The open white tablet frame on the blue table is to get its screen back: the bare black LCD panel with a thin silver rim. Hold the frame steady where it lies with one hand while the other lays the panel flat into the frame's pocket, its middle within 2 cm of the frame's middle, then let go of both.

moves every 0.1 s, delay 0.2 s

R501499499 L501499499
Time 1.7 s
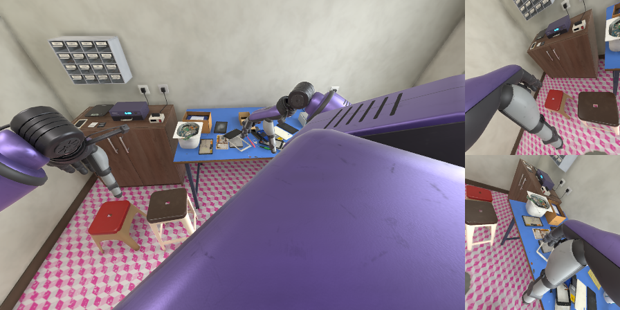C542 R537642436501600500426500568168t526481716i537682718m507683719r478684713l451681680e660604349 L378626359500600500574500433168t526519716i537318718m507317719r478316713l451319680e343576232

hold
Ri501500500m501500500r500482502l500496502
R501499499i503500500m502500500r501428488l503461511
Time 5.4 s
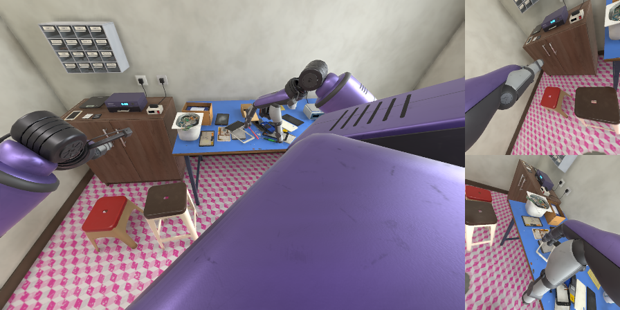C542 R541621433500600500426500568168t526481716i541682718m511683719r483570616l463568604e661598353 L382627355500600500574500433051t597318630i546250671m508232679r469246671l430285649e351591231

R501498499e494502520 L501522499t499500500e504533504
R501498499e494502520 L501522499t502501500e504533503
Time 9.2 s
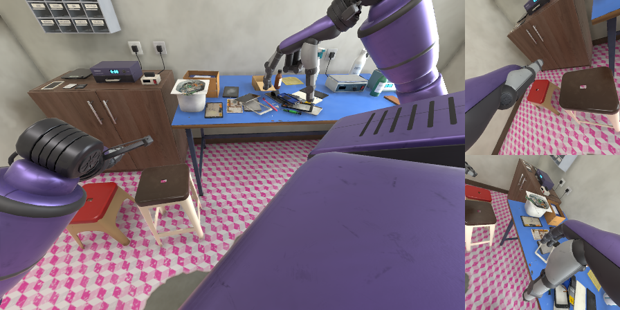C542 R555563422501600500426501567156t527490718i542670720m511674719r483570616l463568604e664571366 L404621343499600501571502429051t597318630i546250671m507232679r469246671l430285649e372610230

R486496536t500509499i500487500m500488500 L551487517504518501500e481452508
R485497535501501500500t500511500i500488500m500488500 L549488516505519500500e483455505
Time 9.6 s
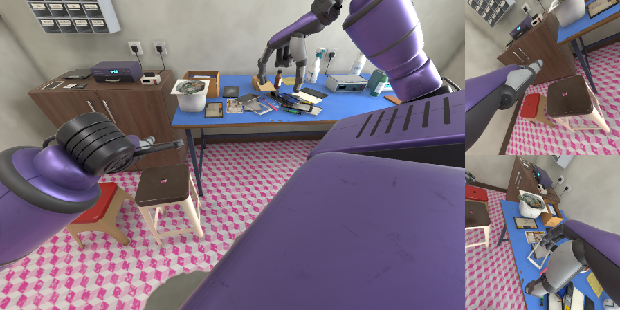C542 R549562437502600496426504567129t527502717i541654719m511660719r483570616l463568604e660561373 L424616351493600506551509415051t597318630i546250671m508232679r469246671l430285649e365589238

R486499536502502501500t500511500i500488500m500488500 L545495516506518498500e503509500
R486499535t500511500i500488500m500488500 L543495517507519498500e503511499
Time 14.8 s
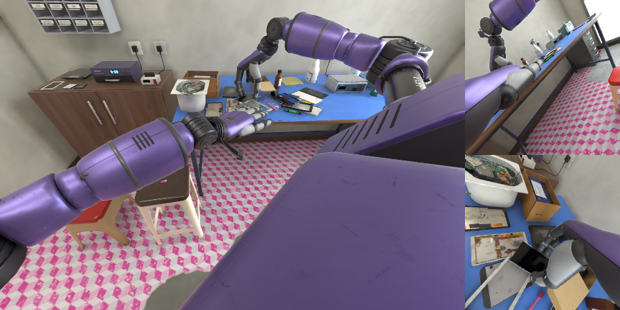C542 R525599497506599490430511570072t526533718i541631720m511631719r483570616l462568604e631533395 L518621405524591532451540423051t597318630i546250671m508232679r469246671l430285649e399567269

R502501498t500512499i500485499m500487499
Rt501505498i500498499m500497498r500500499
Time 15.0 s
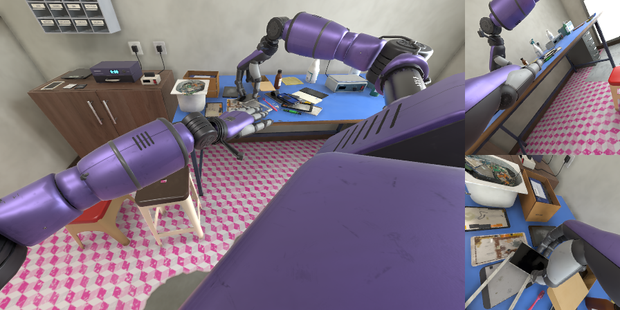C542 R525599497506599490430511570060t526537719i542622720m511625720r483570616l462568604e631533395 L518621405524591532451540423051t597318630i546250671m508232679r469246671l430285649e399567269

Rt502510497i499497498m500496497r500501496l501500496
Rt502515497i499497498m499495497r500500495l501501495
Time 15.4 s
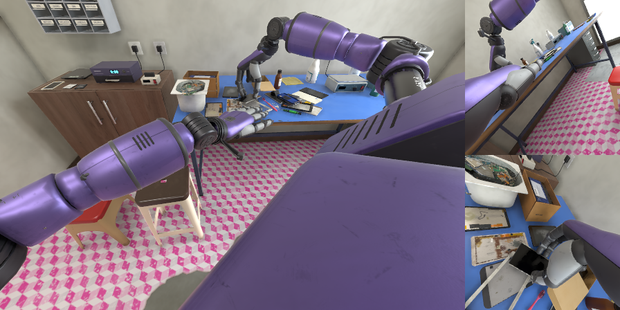C542 R525599497506599490430511570059t525536718i542619719m511624720r483571613l463569602e631533395 L518621405524591532451540423051t597318630i546250671m508232679r469246671l430285649e399567269

Rr500501495l501501496
Rr500501495l500501496
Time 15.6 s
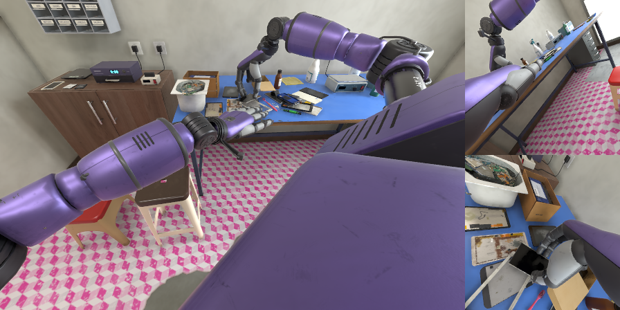C542 R525599497506599490430511570059t525536718i542619719m511624720r483571610l463570599e631533395 L518621405524591532451540423051t597318630i546250671m508232679r469246671l430285649e399567269

Rr499501495l500501496
Rr499501495l500501496
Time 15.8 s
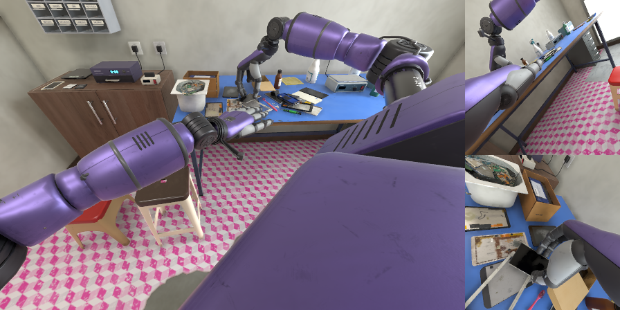C542 R525599497506599490430511570059t525536718i542619719m511624720r483571607l463570596e631533395 L518621405524591532451540423051t597318630i546250671m508232679r469246671l430285649e399567269

hold
Rr500501496l500501496
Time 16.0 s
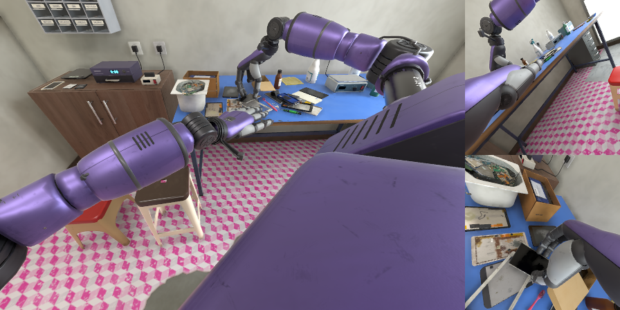C542 R525599497506599490430511570059t525536718i542619719m511624720r483571604l463571594e631533395 L518621405524591532451540423051t597318630i546250671m508232679r469246671l430285649e399567269

hold
Rr500502497l500502497
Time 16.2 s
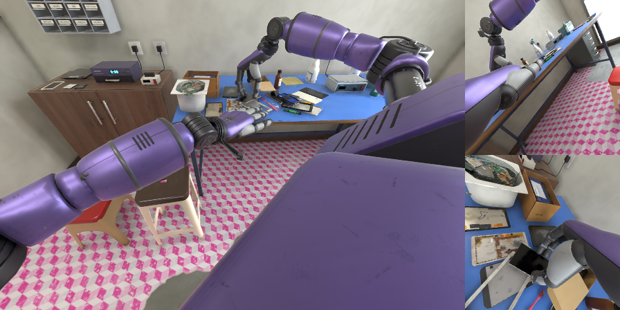C542 R525599497506599490430511570059t525536718i542619719m511624720r483572602l462571592e631533395 L518621405524591532451540423051t597318630i546250671m508232679r469246671l430285649e399567269

hold
Rr499503499
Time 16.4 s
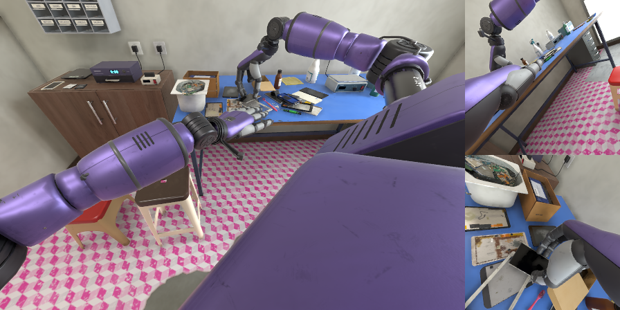C542 R525599497506599490430511570059t525536718i542619719m511624720r483572600l462572590e631533395 L518621405524591532451540423051t597318630i546250671m508232679r469246671l430285649e399567269

R499498497
R495493492 L501500499
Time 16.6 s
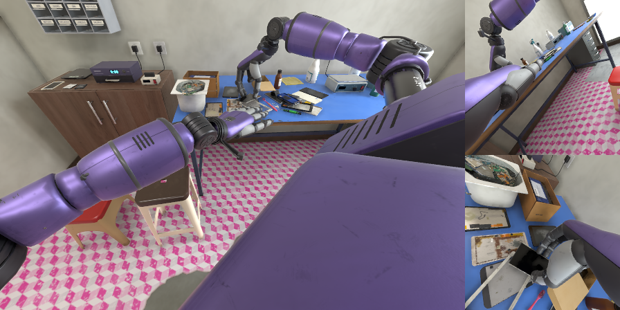C542 R525599497506599490430511570059t525536718i542619719m511624720r483573598l461574589e631533395 L518621405524591532451540423051t597318630i546250671m508232679r469246671l430285649e399567269

R490489488500497499500 L501500499
R488487486501490499500 L501500499
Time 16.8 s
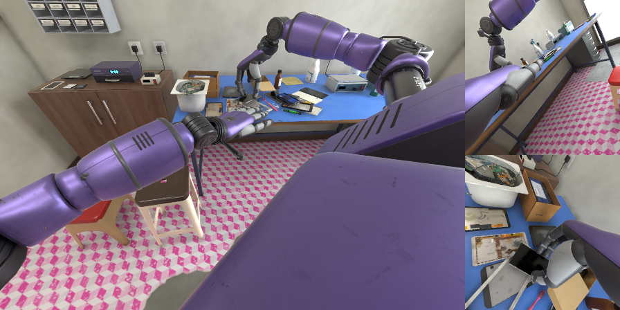C542 R524599496506599489430512570059t524537718i542620719m511624720r482575598l461574589e631533395 L518621405524591532451540423051t597318630i546250671m508232679r469246671l430285649e399567268

R489489486501485499500 L501500500
R491493486501482499500 L501502500
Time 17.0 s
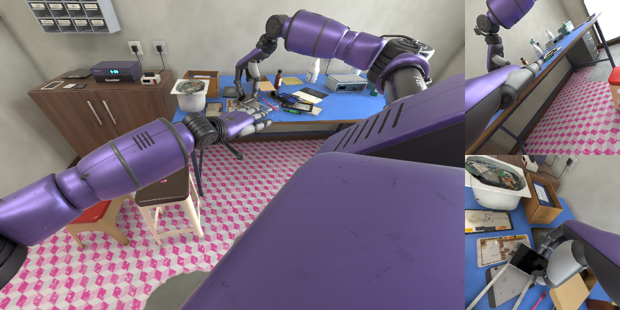C542 R522596494507599490428512568059t524537718i542620719m511624720r482575598l461574589e631533395 L518621405524591532451540423051t597318630i546250671m508232679r469246671l430285649e399567269

R493494486501481500500
R494494486501481500500 L501501499
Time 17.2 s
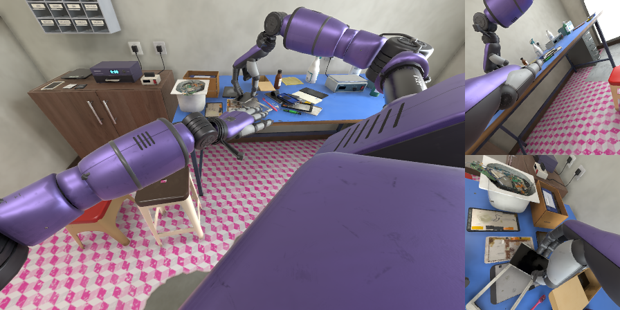C542 R520595491509599493420512559059t524537718i542620719m511624720r482575598l461574589e630532395 L518622405524591532451540423051t597318630i546250671m508232679r469246671l430285649e399567269

R496494487500482500500 L501500500
R497495488500482500500 L501501500
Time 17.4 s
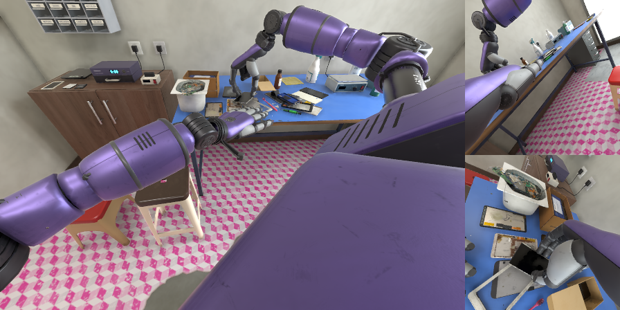C542 R518594488510599496412511546059t524537718i542620719m511624720r482575598l461574589e630531396 L518622405524591532451540423051t597318630i546250671m508232679r469246671l430285649e400567269

R499496489501482500500
R501497488501481501500 L501501499
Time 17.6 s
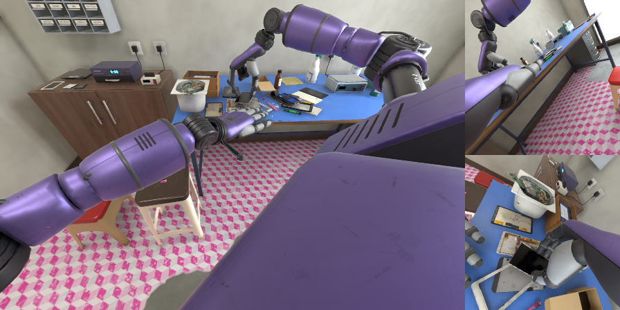C542 R517593486511599498406511533059t524537718i542620719m511624720r482575598l461574589e629531396 L518623406524591532451540423051t597318630i546250671m508232679r469246671l430285649e400568269

R502497489500481501500 L501501500
R503498490500482500500
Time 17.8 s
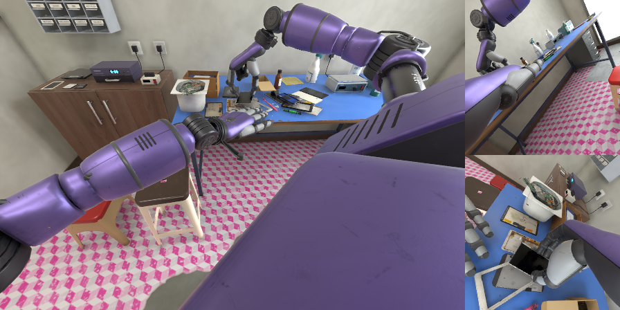C542 R517592484511599502403511520059t524537718i542620719m511624720r482575598l461574589e628531396 L518623406524591532451540423051t597318630i546250671m508232679r469246671l430285649e400568269

R504498490500482500500e482500509 L501501500
R506497489500482500500e483500508
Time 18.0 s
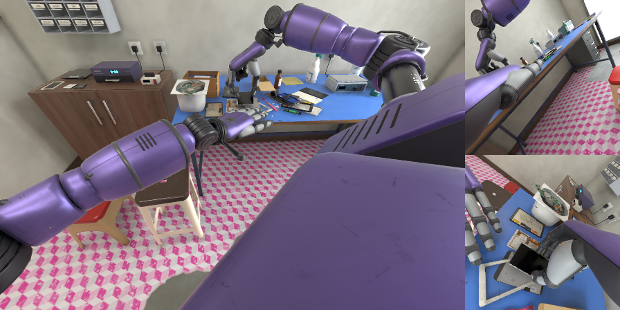C542 R517592482510599504401510505059t524537718i542620719m511624720r482575598l461574589e628531396 L518623406524591532451540423051t597318630i546250671m508232679r469246671l430285649e400568269

R507498490500482500500 L501501499
R509498491500482500500 L501501499
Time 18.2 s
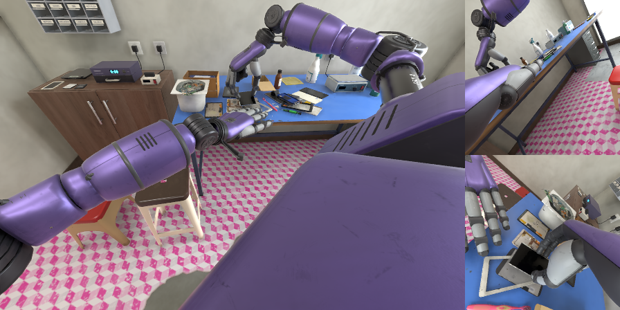C542 R518592480509599507401510492059t524537718i542620719m511625720r482575598l461574589e627531397 L518623407524591532451540423051t597318630i546250671m508232679r469246671l430285649e401568269

R510498490500482500500 L501501500
R512499490500482501500 L501501500
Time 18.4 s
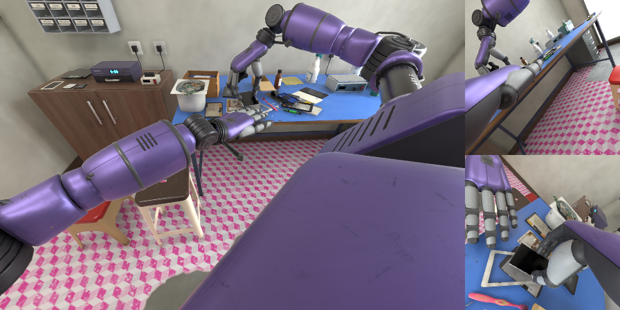C542 R519592478507599509403509478059t524537718i542620719m511625720r482575598l461574589e627531397 L518624406524591532451540423051t597318630i546250671m508232679r469246671l430285649e401568269

R514499490500482501500 L501501499
R517499490500483500500 L501501499
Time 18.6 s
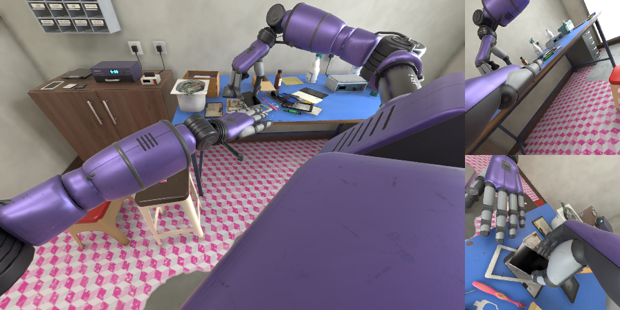C542 R521592476505599511407509465059t524537718i542620719m511624720r482575598l461574589e626531397 L518624407524591532451540423051t597318630i546250671m508232679r469246671l430285649e401568269

R516499491500487499500
R513499493499491499500 L501500499
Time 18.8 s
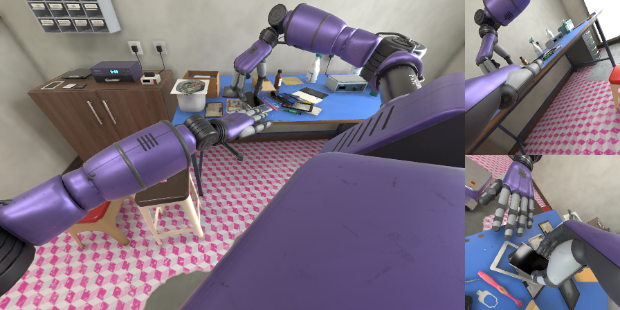C542 R525592474501599514414508450059t524537718i542620719m511624720r482575598l461574589e627532397 L518625407524591532451540423051t597318630i546250671m508232679r469246671l430285649e401569269

R509499495498495499500
R505499498498498499500
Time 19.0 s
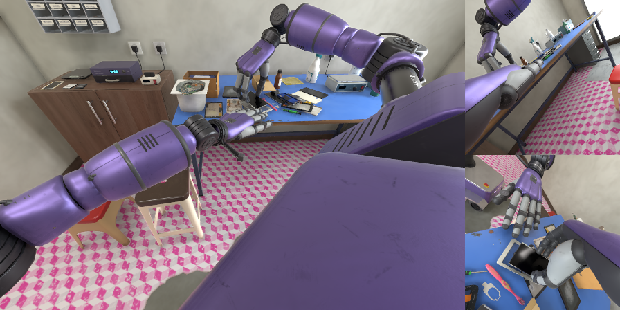C542 R528592472500599514418508443059t524537718i542620719m511624720r482575598l461574589e628532397 L518625407524591532451540423051t597318630i546250671m508232679r469246671l430285649e401569269

L501499499
R500499499
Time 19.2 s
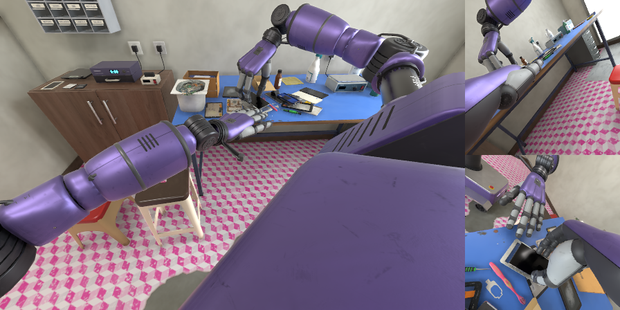C542 R529592472500599514419508442059t524537718i542620719m511624720r482575598l461574589e628533397 L518625407524591532451540423051t597318630i546250671m508232679r469246671l430285649e401569269

hold
L502499499
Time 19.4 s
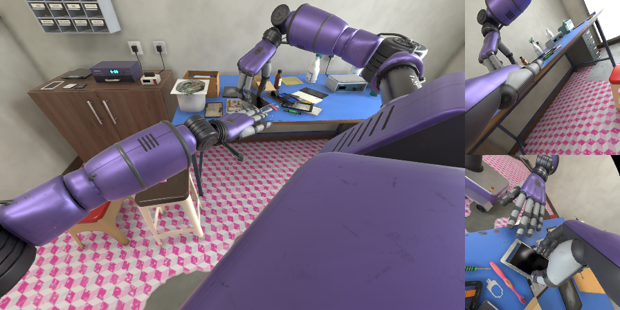C542 R529592472500599513419508441059t524537718i542620719m511624720r482575598l461574589e628532397 L518625407524591532451540423051t597318630i546250671m508232679r469246671l430285649e401569269

R501499499501500499500 L503499501499500501500
R502500498 L504500502498500501500
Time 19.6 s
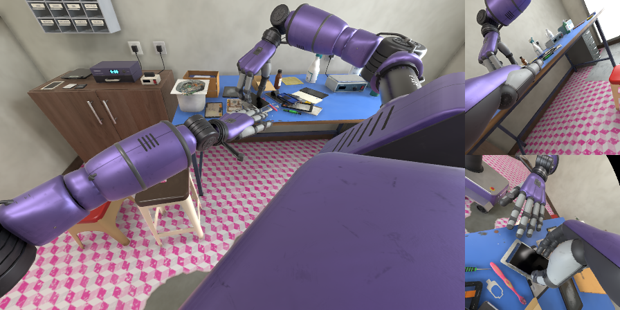C542 R529592472501599513419508442059t524537718i542620719m511624720r482575598l461574589e627532397 L518625407524591532451540423051t597318630i546250671m508232679r469246671l430285649e401569269

R502500497502500500500 L504501503498500502500
R501500497 L503504503
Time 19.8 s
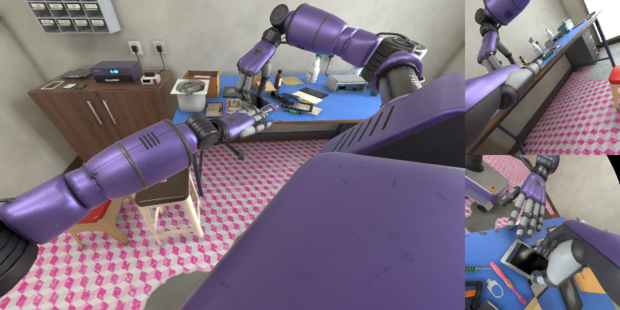C542 R529592472502599513419509442059t524537718i542620719m511624720r482575598l461574589e627532397 L519625408524592531451539422051t597318630i546250671m508232679r469246671l430285649e402568270

R501500497501500500500 L503506501
R501500498501500500500 L501507500
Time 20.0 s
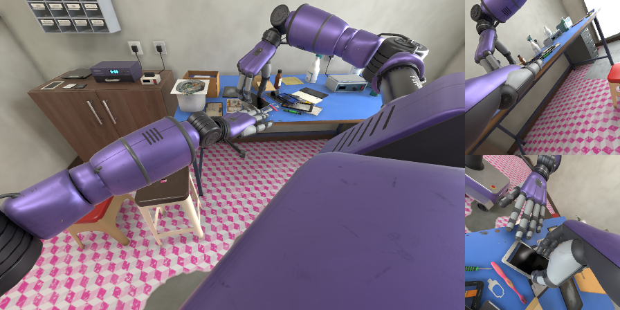C542 R529593471502599515419510442059t524537718i542620719m511624720r482575598l461574589e628532397 L519626409522593529450537422051t597318630i546250671m508232679r469246671l430285649e404566271

R501500499 L500505499
R501499499
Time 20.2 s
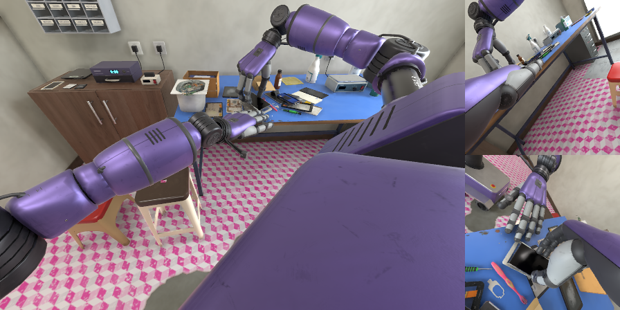C542 R529593471502599516419511442059t524537718i542620719m511624720r482575598l461574589e629533396 L520627409522593530450537422052t597318630i546250671m508231678r469246671l430285649e406567271

R501499499500500500500
Lm499502502
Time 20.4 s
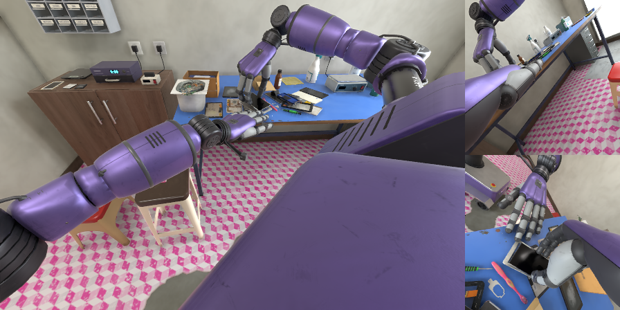C542 R529593471502599516419511442059t524537718i542620719m511624720r482575598l461574589e629533396 L520628409523592531450538422052t597318630i546250671m508230677r469246671l430285649e405568271

Lm499502503
Lm499503503
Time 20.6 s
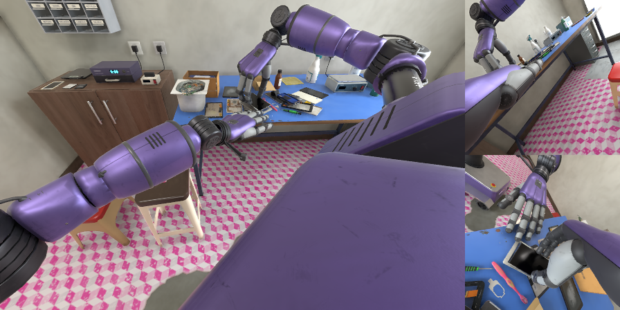C542 R529593471502599516419511442059t524537718i542620719m511624720r482575598l461574589e630533396 L520628409523592531450538422052t597318630i546250671m508230677r469246671l430285649e405569271

R500500497500499500500
R499504496500496501500
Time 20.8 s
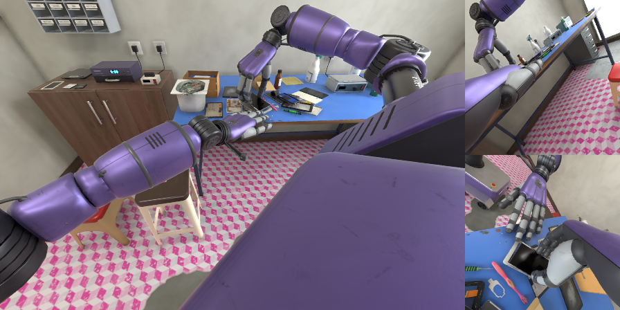C542 R529593471502599516419511442059t524537718i542620719m511624720r482575598l461574589e630533396 L520628409523592531450538422052t597318630i546250671m508230677r469246671l430285649e405569271

R499506496501495501500 Lm500503503
R501505497 L501501499
